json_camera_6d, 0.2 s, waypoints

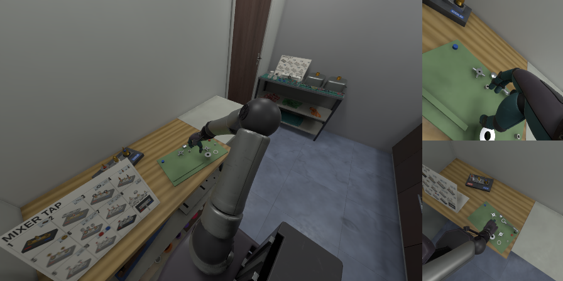R -91 48 884, -2 72 69, -77 -45 45, 53, tips 15 13 125, 24 81 125, 6 81 125, -10 40 66, -22 39 59. Base. Camera 756, 0 -73 -68
{"arm": {"position": [-0.091, 0.048, 0.884], "rotation": [-0.637, 0.527, -0.563, -0.771, -0.451, 0.450], "gripper": 0.053, "thumb": [0.015, 0.013, 0.125], "index": [0.024, 0.081, 0.125], "middle": [0.006, 0.081, 0.125], "ring": [-0.010, 0.040, 0.066], "little": [-0.022, 0.039, 0.059]}, "base": [0.000, 0.000, 0.000]}

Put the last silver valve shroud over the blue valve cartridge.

{"arm": {"position": [-0.029, 0.060, 0.912], "rotation": [-0.663, 0.511, -0.547, -0.748, -0.468, 0.470], "gripper": 0.053, "thumb": [0.015, 0.013, 0.125], "index": [0.024, 0.081, 0.125], "middle": [0.006, 0.082, 0.125], "ring": [-0.010, 0.041, 0.066], "little": [-0.021, 0.039, 0.059]}, "base": [0.000, 0.000, 0.000]}
